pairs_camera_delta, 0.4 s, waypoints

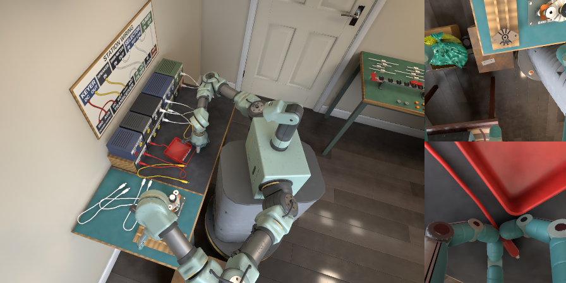R -74 35 1405, -5 56 83, 7 -83 56, 2, tips 0 -4 132, 12 7 132, -9 5 131. L -166 305 847, -5 56 83, -6 -83 55, 142, tips 0 82 147, 71 -41 147, -71 -41 147. Base. Camera 1190, 5 -56 -83

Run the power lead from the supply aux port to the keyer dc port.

R: position x=+1 y=-18 z=-27 grip=-2 thumb thumb_x=+0 thumb_y=+3 thumb_z=-1 index index_x=-5 index_y=-3 index_z=-2 middle middle_x=+3 middle_y=-1 middle_z=-1 | L: position x=+0 y=+0 z=+0 | base forward=+0 left=+0 turn_left=+0.0
